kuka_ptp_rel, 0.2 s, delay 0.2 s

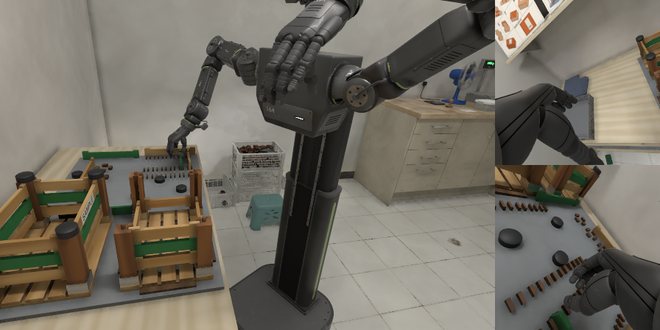R joints 60 112 -117 132 -5 -26 92, 256 -425 94, 0 1 -100, 99 -16 0, 17, tips 13 24 105, 20 54 105, 5 54 105, -8 34 55, -18 33 50. L joints -13 128 32 108 108 -62 39, 491 287 499, 0 0 -100, -100 0 0, 81, tips 13 10 103, 18 -89 104, 3 -90 105, -11 -90 102, -24 -88 86. Torso joints 837. Base. Camera 813 531 570, -65 -64 -42, -72 69 7

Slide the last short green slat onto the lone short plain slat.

R: PTP_REL {A1 1.50, A2 2.58, A3 -2.07, A4 -1.95, A5 0.13, A6 -0.11, A7 2.94}
